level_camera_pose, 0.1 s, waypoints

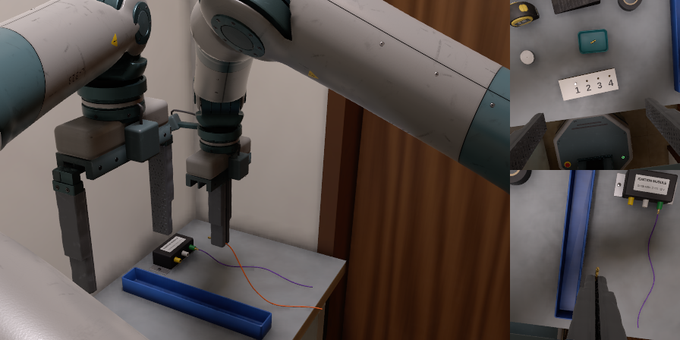R -52 500 846, -1 100 1, 46 0 89, 2. L -143 354 568, 0 100 0, 46 0 89, 128. Camera 1450, 1 40 91, 100 -1 0
R487625461499600501546500589002 L464588392500600500546500589128

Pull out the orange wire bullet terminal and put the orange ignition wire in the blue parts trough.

R491614453500600500546500589000
